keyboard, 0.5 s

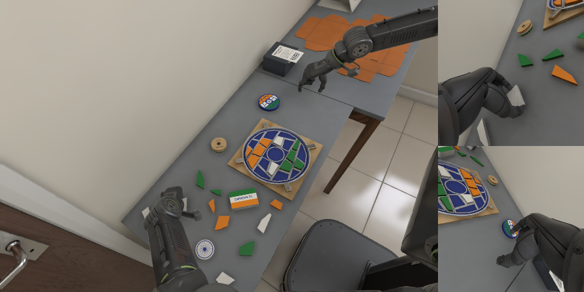R 264 642 645, 0 100 0, -99 0 12, 37, tips 12 5 105, 13 73 105, 5 37 62, -8 34 55, -18 33 50. L -189 736 273, 0 100 0, 14 0 -99, 26, tips 12 -12 105, 12 -65 106, 5 -37 61, -8 -34 55, -18 -33 49. Base. Camera 757, -8 83 55, 100 9 0

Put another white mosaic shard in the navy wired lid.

R> x1 L> d90 r39 w52 e9 x4 thumb 0 -1 0 index 0 1 0 middle 0 0 -1
